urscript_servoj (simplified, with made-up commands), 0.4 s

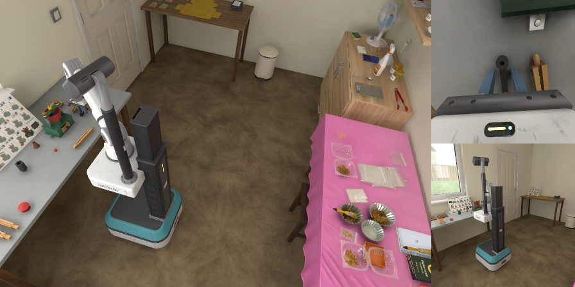R joints 33 51 94 0 35 58, 544 -314 14, 0 0 -100, 100 -1 0, 33. Torso joints 486. Base. Camera -667 831 1441, 12 -63 -77, -96 -27 7
servoj([0.5746, 0.8885, 1.6422, -0.0013, 0.6135, 1.0062])
rq_move(178)
set_torso([0.486])
set_base([0.000, 0.000, 0.0000])

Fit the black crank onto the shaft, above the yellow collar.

servoj([0.5745, 0.8894, 1.6408, -0.0014, 0.6144, 1.0065])
rq_move(254)
